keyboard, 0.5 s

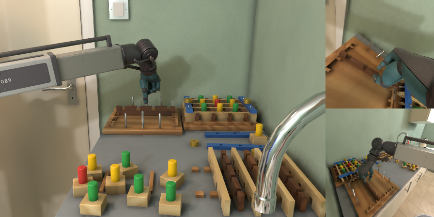R -65 327 1207, 0 100 -6, 7 6 100, 5, tips 15 30 122, 16 63 122, 6 36 86, -9 32 78, -18 32 70. Base. Camera 1338, 0 29 96, 100 -1 0

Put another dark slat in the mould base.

> d31 r16 s85 i1 e19 x2 thumb 0 -2 2 index 0 4 0 middle 0 1 2 ring 0 0 1 little -1 0 1
